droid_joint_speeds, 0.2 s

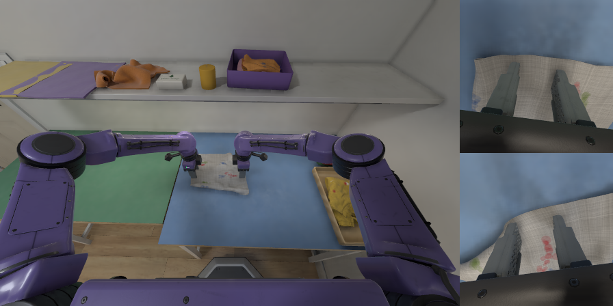R joints 95 16 61 78 -58 -76 -12, 540 -58 25, 0 0 -100, -100 -3 0, 40. L joints 102 30 51 87 -56 -69 -25, 539 173 24, -1 0 -100, 100 -3 -1, 40. Torso joints 709. Base. Head 0 50. Camera 127 0 660, 64 0 -77, 0 -100 0

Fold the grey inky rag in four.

[-0.04, -0.02, -0.03, -0.02, -0.04, 0.05, -0.02, 0.57, -0.04, -0.02, -0.02, -0.01, -0.04, 0.06, -0.01, 0.57, 0.000, 0.000, 0.000, 0.00, 0.00, 0.00]
